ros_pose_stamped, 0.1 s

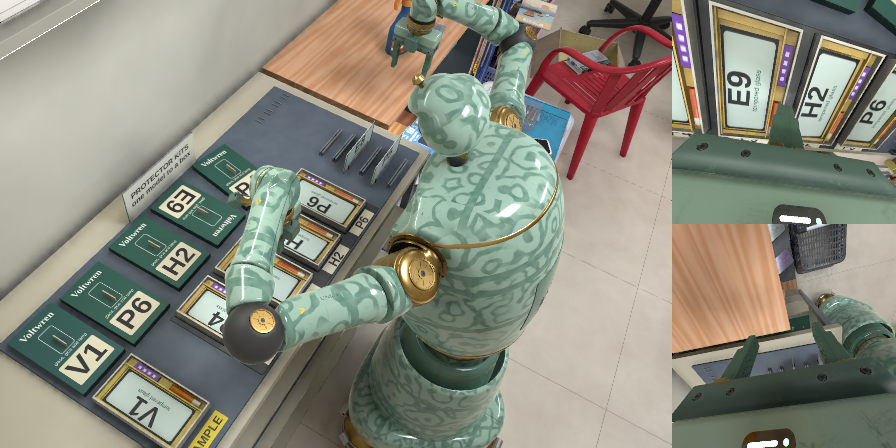R 422 -397 973, 0 0 -100, -100 -2 0, 75. L 413 231 894, 1 -11 -99, 1 -99 11, 0. Base. Camera 37 846 1898, 24 -58 -78, -86 -50 11
right_pose: {position: {x: 0.4218, y: -0.3967, z: 0.9730}, orientation: {x: -0.714, y: 0.700, z: -0.003, w: 0.000}}
right_gripper: {position: 0.0747}
left_pose: {position: {x: 0.4133, y: 0.2306, z: 0.8944}, orientation: {x: 0.998, y: 0.006, z: 0.003, w: 0.056}}
left_gripper: {position: 0.0000}
base: {forward: 0.0000, left: 0.0000, turn_left: 0.000}

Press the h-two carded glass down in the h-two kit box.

right_pose: {position: {x: 0.4212, y: -0.3967, z: 0.9731}, orientation: {x: -0.714, y: 0.700, z: -0.002, w: 0.001}}
left_pose: {position: {x: 0.4188, y: 0.1841, z: 0.8899}, orientation: {x: 1.000, y: 0.006, z: 0.002, w: 0.030}}
base: {forward: 0.0000, left: -0.0001, turn_left: 0.000}
